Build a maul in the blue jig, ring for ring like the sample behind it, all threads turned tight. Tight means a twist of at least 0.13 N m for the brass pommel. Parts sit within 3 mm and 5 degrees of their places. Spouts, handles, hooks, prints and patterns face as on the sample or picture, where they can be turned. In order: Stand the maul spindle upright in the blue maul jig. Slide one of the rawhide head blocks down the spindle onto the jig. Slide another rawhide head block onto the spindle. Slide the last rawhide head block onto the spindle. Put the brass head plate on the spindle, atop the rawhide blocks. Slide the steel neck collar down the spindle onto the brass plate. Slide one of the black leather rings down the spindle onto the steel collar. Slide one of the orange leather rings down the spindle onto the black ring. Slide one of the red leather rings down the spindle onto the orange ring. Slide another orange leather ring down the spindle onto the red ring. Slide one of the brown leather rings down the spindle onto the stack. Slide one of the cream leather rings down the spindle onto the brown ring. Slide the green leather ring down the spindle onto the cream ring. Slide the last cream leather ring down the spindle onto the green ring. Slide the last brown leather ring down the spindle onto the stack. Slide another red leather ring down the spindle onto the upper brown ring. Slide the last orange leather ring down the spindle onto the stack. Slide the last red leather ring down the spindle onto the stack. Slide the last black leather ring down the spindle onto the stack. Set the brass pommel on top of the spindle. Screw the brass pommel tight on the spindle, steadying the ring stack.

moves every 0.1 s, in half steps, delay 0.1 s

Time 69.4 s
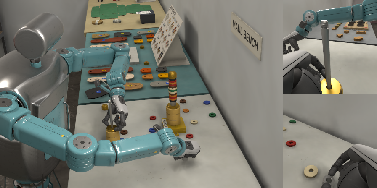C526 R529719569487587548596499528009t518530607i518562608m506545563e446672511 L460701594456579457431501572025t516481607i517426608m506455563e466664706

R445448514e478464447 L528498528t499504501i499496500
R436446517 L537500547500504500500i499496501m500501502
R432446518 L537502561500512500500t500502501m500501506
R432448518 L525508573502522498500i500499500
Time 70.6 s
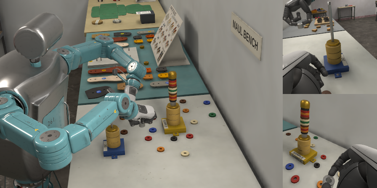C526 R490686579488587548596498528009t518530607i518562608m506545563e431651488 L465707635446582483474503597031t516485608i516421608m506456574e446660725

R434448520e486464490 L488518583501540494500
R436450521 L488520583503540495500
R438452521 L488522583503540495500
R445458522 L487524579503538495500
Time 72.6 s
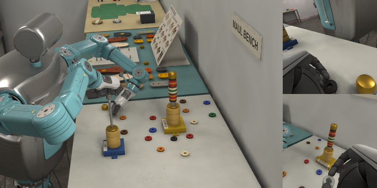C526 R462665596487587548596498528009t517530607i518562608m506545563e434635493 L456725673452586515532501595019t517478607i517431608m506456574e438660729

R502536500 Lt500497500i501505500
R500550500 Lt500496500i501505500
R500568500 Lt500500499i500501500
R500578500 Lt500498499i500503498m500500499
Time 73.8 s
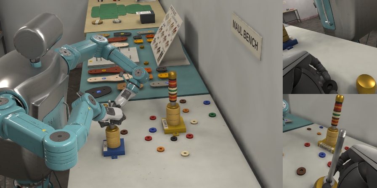C526 R462697596487586549596498528009t517530607i518562609m506545563e436656492 L456725673452587515532501595013t518474606i518435607m506456568e438660729

Rt500506497i502491496
R500500500t500503498i501496498 L501486496498498500500
R500498500t500499500i499500500 L503466490498496500500
Ri499501500 L506452473500492500500
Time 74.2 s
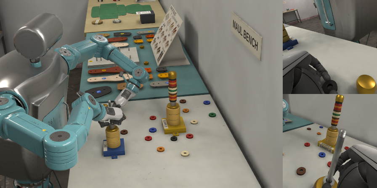C526 R462697596487587548596498528008t517530607i519562609m506545563e436656492 L456724673452587514531502595013t518474606i517435608m506456565e438660729

Rt500498500i500502500 L512444454500488500500
R504498485t500497500i500503500 L517440433500482500500
R511498466t499495500i499506500m500499502 L519438421500478500500e527492488
R526502454500498500500t499491500i499510499m500499506 L518438415500476502500m500499499
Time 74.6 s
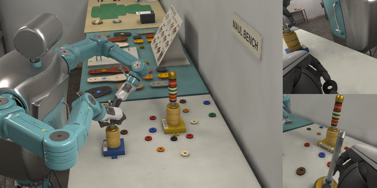C526 R462696595487587548596498528011t517528607i518564609m506545563e435655492 L458713664451587510523501597013t518474606i517435608m506456565e439659728

R546510455500496500500t499489501i499512499 L520438414500474500500i501505498
R568524470500492500500t499493500i499509499m500500506e491496491 L520440414498474500500t500497499m500499499
R585534490500490500500m500500506e516498516 L520440414498474500500i501506497m500500499
R595540500500488500500 L520440414498474500500t499495498i501507497m500500499
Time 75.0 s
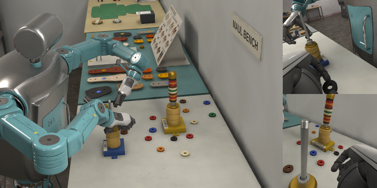C526 R471699587485587548595499531028t516517608i517576608m506543569e430654487 L462700645450587502505501600014t518474606i518435608m506455564e447657724

R596542504500488498500 L518440415500476500500i501508496
R596542504500488498500 L518440413500476500500
R596542504498488500500 L518440413498474500500t500495497
R586544506500488500500 L518440415498474500500e546474455
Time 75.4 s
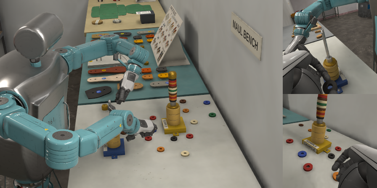C526 R489706587482587547592498539029t516516607i516578608m506543574e438657495 L466688628451587494489501599013t517473607i517435608m506455563e457655717

R572542508500490498500 L518440415498474500500e544466453
R551540507500492498500 L511442420498476500500
R533538507 L504448427500480500500
R515528506 L494460442500486500500
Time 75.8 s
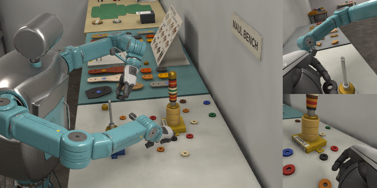C526 R506715588478587545589499546029t516516607i516578608m506543574e444665506 L470675609452587484471501596013t518473607i517435608m506455563e467649706

L486472458498490500500t499497498i501507497m500500499
L484484476498494500500t499499498i501504498
Lm501500500
Lt499500499m500500501
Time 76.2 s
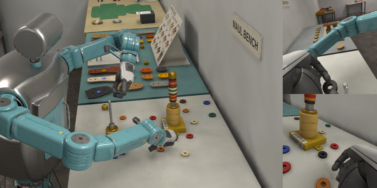C526 R509720589477587545588499547029t516516607i516578608m506543574e445668508 L468667598454586480462501593013t518473607i517435608m506455563e471644699

hold
L500500500m500500501
L489500495
L472502490
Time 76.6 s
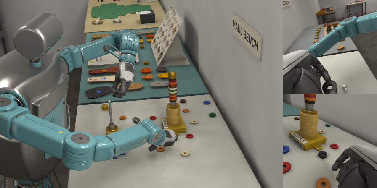C526 R509720589478587545588499547029t516516607i516578608m506543574e445668508 L467667597454586479462502592014t517474606i518435607m506455564e471644699

L466502487
L472502490
L485506494
L493510497
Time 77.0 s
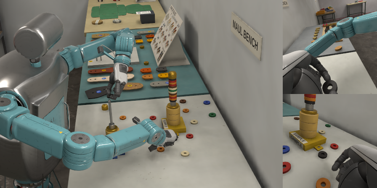C526 R509720589478587545588499547029t516516607i516578608m506543574e445668508 L462667595454586479462502592014t517474606i518435607m507455564e472643698

L500516498
L500520500
L500540500e497510508
L500564500
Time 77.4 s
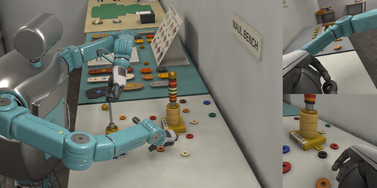C526 R509720589478587545588499547029t516516607i516578608m506543574e445668508 L461670595454586479462502592014t517474606i518435607m507455564e472645698

L500586500
L502598502
L500584502
L500558500t500498499i500503499
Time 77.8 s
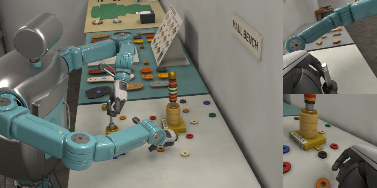C526 R509720589478587545588499547029t516516607i516578608m506543574e445668508 L461685594454586479462502592014t517474606i518435607m507455564e471652700

L500530500
L500510500
Lt500499499
L500500500
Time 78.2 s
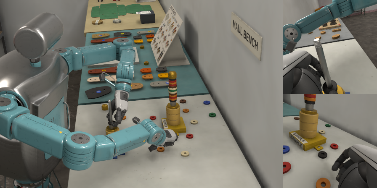C526 R509720589478587545588499547029t516516607i516578608m506543574e445668508 L461696595454586479462502592014t517474606i517435608m507455564e471656700

hold
Li500502500
L500498500t500500501i500499500
Lt500501500
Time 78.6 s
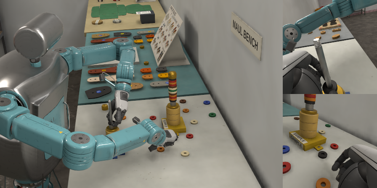C526 R509720589478587545588499547029t516516607i516578608m506543574e445668508 L461696595454586479462502592014t517474606i517435608m507455564e471656700

Lt500502500i500498500
L515498506t500503500i500498500
L535498515t499505500i499496500
L545504534500502500500t498509501i499490500m500501505
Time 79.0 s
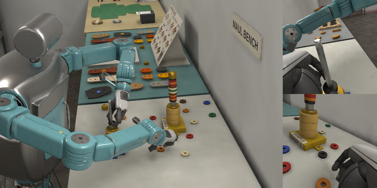C526 R509720589478587545588499547029t516516607i516578608m506543574e445668508 L462695595454586479462502592017t517476606i517433608m507455564e471656700

L544510552500504500500t499507500m500501507e475504536
L529520575500508500500m500501507e463506550
L513530593500512500500m499500505e448512562
L502534601500516500500i500499499m499500504e444514559
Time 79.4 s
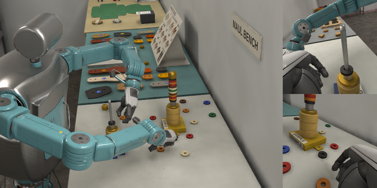C526 R509720589478587545588498547029t516516607i516578608m506543574e445668508 L470697606453586481465502594029t516484607i516423608m507457570e466657707

L501534603502516500500e443508553
L500536601502516500500e444502548
L500536601502516500500
L501536603500516500500
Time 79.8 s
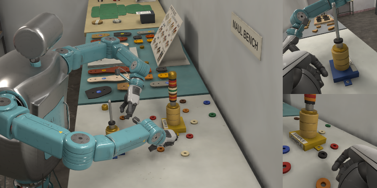C526 R509720589478587545588498547029t516516607i516578608m506543574e445668508 L471704625452586485474502596029t516484607i516423607m506457574e453659719

L500536601500516500500
L499536593502514500500
L497538579502512500500
L496538559502510500500
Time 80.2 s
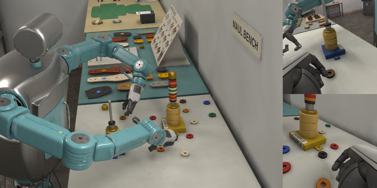C526 R509720589478587545588498547029t516516607i516578608m506543574e445668508 L471712647451586490484502599029t516484607i516422607m506457574e443659726

L493536537
L495526519
L497512507500502500500
hold
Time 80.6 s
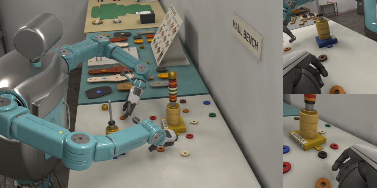C526 R509720589478587545588499547029t516516607i516578608m506543574e445668508 L469720659450586494490501599029t516484607i516422607m506457574e440659728

hold
L496510499t500499500i500501501
L490520499t500495499i500505500
L488526500i500505500
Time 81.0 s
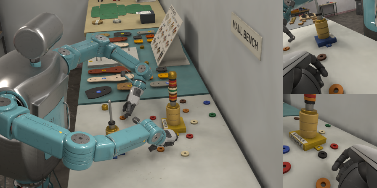C526 R509720589478587545588499547029t516516607i516578608m506543574e445668508 L469721659450586494490502600029t516484607i516423607m506457574e440659728

L490522499t501495500i501505500
L494514499i501505500
Li501505500
Lt500499500i500505500
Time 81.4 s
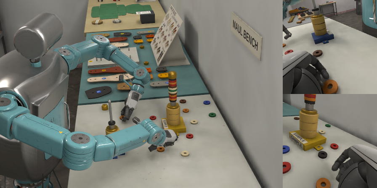C526 R509720589478587545588499547029t516516607i516578608m506543574e445668508 L467725659450586494491502600021t517478606i517429608m506457574e440660728

Lt500498500i500505500
Lt500496500i500505500
L500498498i501505500
L501482494500498498500t500500499i500501499
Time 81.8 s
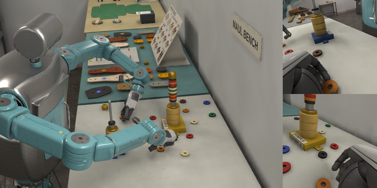C526 R509720589478587545588499547029t516516607i516578608m506543574e445668508 L467725659450586494491502600016t517476607i517434608m506457574e440660728

L502462488t500497498i500504498m500500498
L502444469500496500500t501494498i501506497m500500497
L503436453500492502500t500493498i501507497
L505432435500490500500t500492497i501509496m500500497
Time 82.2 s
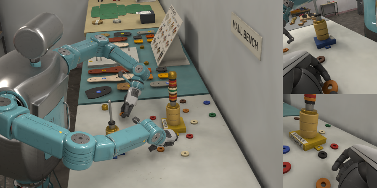C526 R509720589478587545588499547029t516516607i516578608m506543574e445668508 L467718655451587493489502599014t517475606i517435608m506457572e440659728

L507430424500490500500i502509496m501500497e534488483
L506430418500488500500t500493497i501508497m501500497e539492478
L506430418500488500500t500494497i501507497m500500497e543494474
L506430418498488500500t500495498m500500497e548490469
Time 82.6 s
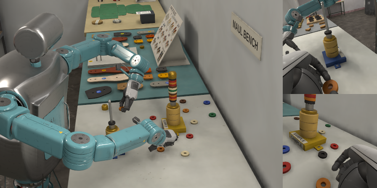C526 R509720589478587545588499547029t516516607i516578608m506543574e445668508 L469703640452587490481501598014t517474607i518435608m507457569e446657725

L506430418498488500500t500497498i501506497m500500497
L506430418498488502500i501506498m500500497
L506428418500488500500m500499498
L504430419500488500500t499497498
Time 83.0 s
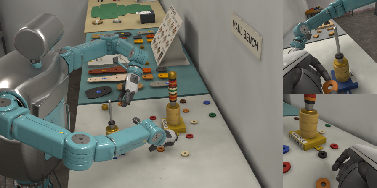C526 R509720589478587544588499547029t516516607i516578608m506543574e445668508 L470690624452587486474501597014t518474607i517435608m507456565e457655717

L502432419498488500500m500499499
L498438428498488500500
L493446436498490500500e530462455
L485458452500494500500
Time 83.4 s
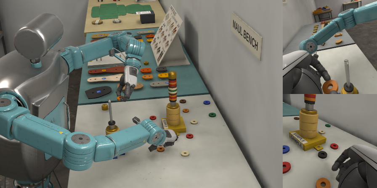C526 R509720589478587544588499547029t516516607i516578608m506543574e445668508 L470674605454587482465501594014t518474607i517434608m506455563e468648705

L481472466500496500500
L485488482
L495496495
hold
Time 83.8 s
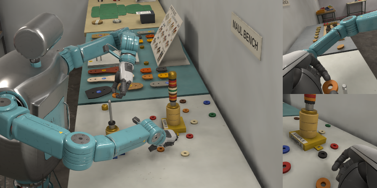C526 R509720589478587545588499547029t516516607i516578608m506543574e445668508 L467667597454587480462501592014t517474607i517434608m506455563e471643699

hold
L485502494
L470502488
L468500488
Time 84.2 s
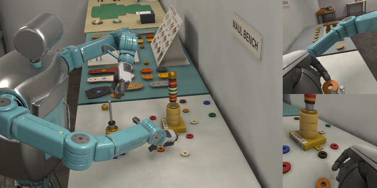C526 R509720589478587545588499547029t516516607i516578608m506543574e445668508 L465667596454587480462501592014t517474607i517434608m506455563e471643699

L477500493
L487506496
L496512499
L500518500
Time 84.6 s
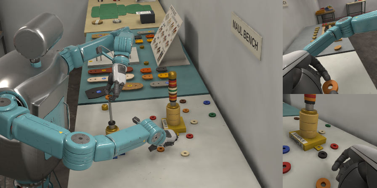C526 R509720589478587545588499547029t516516607i516578608m506543574e445668508 L461668595455587480462501592014t517474607i517434608m506455563e472642698

L500524500
L500544500
L500566500
L500584500e499534506
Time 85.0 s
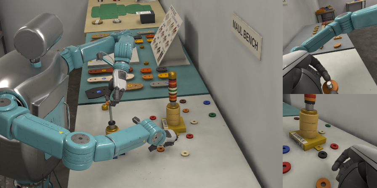C526 R509720589478587545588499547029t516516607i516578608m506543574e445668508 L461676595454587480462501592014t517474607i517434608m506455563e472645699

L500590500e499534504
L500572500
L500546500
L502520500
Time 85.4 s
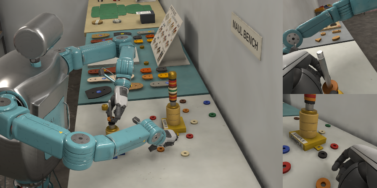C526 R509720589478587545588499547029t516516607i516578608m506543574e445668508 L461691595454587480462501593014t517474607i517434608m506455563e472652699

L500506502
hold
L500500500
hold
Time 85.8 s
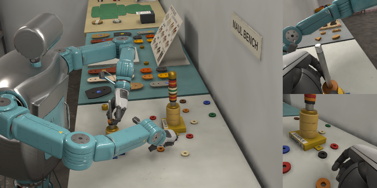C526 R509720589478587545588499547029t516516607i516578608m506543574e445668508 L461693595454587480462501592014t517474607i517434608m506455563e471654700

Li501506497
Lt499499499i500503499
L500498500t500501500i500500501
Li500499500
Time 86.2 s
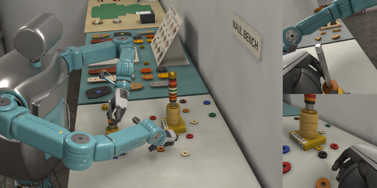C526 R509720589478587545588499547029t516516607i516578608m506543574e445668508 L461693595454587480462501592014t517474607i517434608m506455563e471654700

Lt500502500i500498500
L515498506t500503500i500497499
L537498515t500504500i500496500
L556506524500494500500t498508500i499491499m500501504
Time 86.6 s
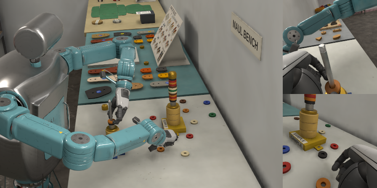C526 R509720589478587545588499547029t516516607i516578608m506543574e445668508 L463693596454587480462501592019t517477607i517432608m506455563e471654700

L567520533500484500500i499491499m500501507
L572536538500474500500t499504500m500502507
L570548540500466500500m500500506
L568556541500462500500m500500504
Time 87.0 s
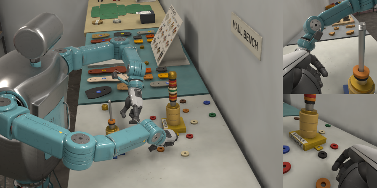C526 R509720589478587545588499547029t516516607i516578608m506543574e445668508 L478698602457587474449501586029t516484607i516422608m506457570e468656705

L566558539500462498500m500499503e476510528
L562558538500462498500e481508521
L557558534500464500500
L544556524500472500500
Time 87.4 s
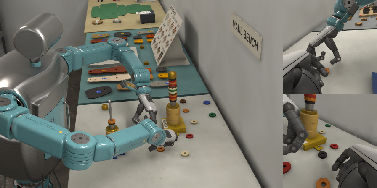C526 R509720589478587545588499547029t516516607i516578608m506543574e445668508 L492711610466587463428502569030t516484607i516422607m506456574e463659711

L528550512500482498500
R500500500 L513534504500490498500
L504516501
L500504500500498500500
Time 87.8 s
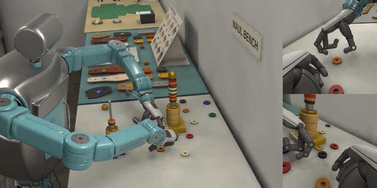C526 R509720589478587544588499547029t516516607i516578608m506543574e445668508 L497720613472587459420502560030t516484607i516422607m506456574e462663711

hold
hold
L500502500t500499500
L497510496t501494499i500505500
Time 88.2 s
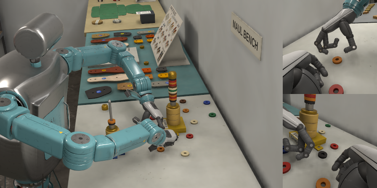C526 R509720589478587545588499547029t516516607i516578608m506543574e445668508 L497720613472587459419502559030t516484607i516422607m506456574e461663711

L495520493
L495526491i500505500
L495524491t500498500i501505500
L495514495i501505500
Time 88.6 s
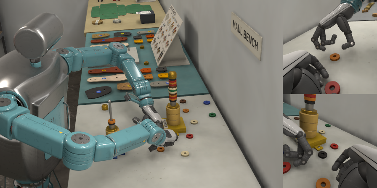C526 R509720589478587545588499547029t516516607i516578608m506543574e445668508 L496724611472587459419502559022t517478606i517427608m506456574e462665710

Lt500501500i501505500
Lt499504500i500505500
Li500505500
Li500505500
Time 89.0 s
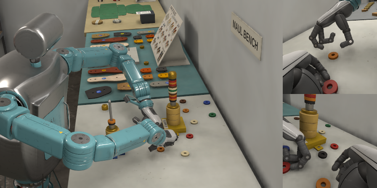C526 R509720589478587545588499547029t516516607i516578608m506543574e445668508 L496725611472587459420502559020t517479606i517434608m506456574e462666710

L500496500i501505500
L498480498502502500500i501505500
L493456497i500505500
L483434492500506500500i500505500
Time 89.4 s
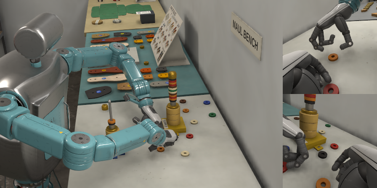C526 R509720589478587545588499547029t516516607i516578608m506543574e445668508 L495722611471587460420502560019t516481606i518440608m506456574e462665710

L470420488500510500500i500505500e499462508
L462408485500514500500i500505500
L455402482500514502500i500505500
L451398481500516502500i500501500
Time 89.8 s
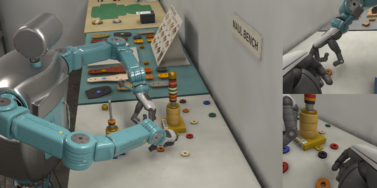C526 R509720589478587545588499547029t516516607i516578608m506543574e445668508 L489705608469587462425502566016t516481606i519445608m507456574e462658711

L449398479500518500500t501497500i501502499m500500499
L449400479500518500500t500498500i500502500m500500501
L450402479500516502500t501496500i500503500e510454488
L452412479498514502500t501495500m500500501
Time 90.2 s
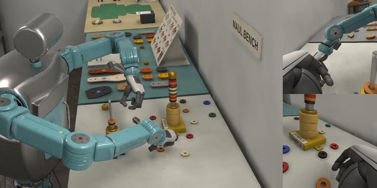C526 R509720589478587545588499547029t516516607i516578608m506543574e445668508 L479686605465587466432501573013t516479606i519447608m507456574e464651710

L454426478498512500500
L460446477500508500500t500495500
L467464481t500495500
L480482487t500495500
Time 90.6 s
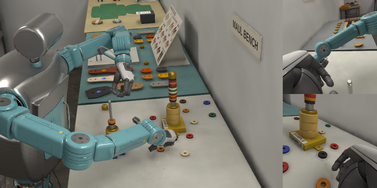C526 R509720589478587545588499547029t516516607i516578608m506543574e445668508 L468668599462587469439501579006t517473607i519449608m507456574e466643706

Lt500495500
L500500500t500495500
Lt500495500
L502502502t500497500i499492500
